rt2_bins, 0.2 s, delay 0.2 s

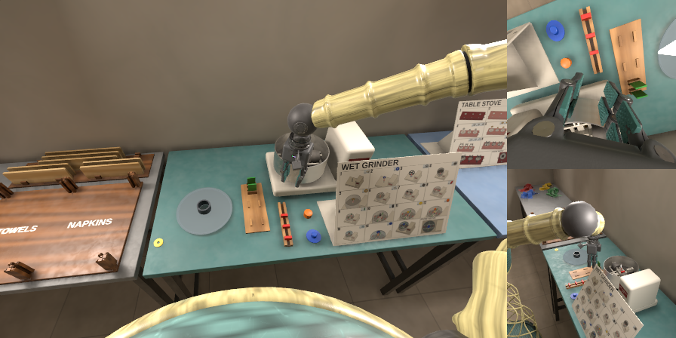R 633 -204 1029, 1 0 -100, 56 83 0, 38. Base. Camera 129 -10 1615, 69 -8 -72, -12 -99 0

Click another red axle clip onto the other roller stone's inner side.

0 121 131 98 127 128 169 169 128 128 128
